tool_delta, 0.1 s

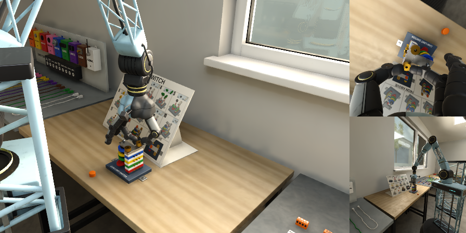R -106 519 888, 1 100 0, -93 0 37, 13, tips 0 -21 158, 30 99 174, 0 15 160, -30 107 171. Camera 636, 1 43 90, 100 -3 0

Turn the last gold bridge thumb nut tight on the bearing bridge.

R500500501500500557487t500509495i500497501m500488493r500502498
